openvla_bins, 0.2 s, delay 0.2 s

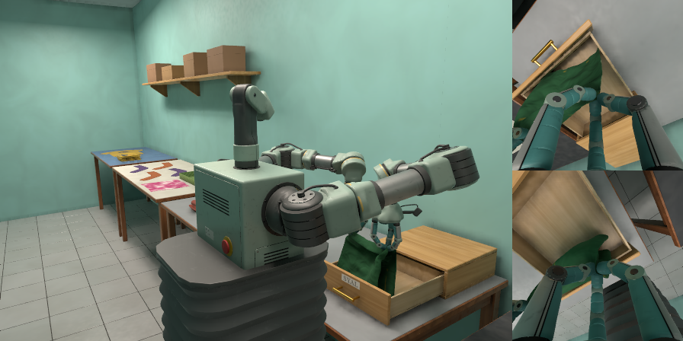R 413 242 1193, 5 98 21, -58 20 -79, 0, tips 0 -9 143, 8 2 142, -5 2 141. L 345 214 1341, 6 98 21, -41 -17 90, 2, tips 0 7 142, 14 -3 143, -1 -4 141. Base. Camera 691, -3 -98 -20

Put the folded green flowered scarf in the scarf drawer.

139 132 133 131 129 123 50 128 128 128 128 128 128 128 128 128 138 133 133 131 129 123 48 128 128 128 128 128 128 128 128 128 128 128 128
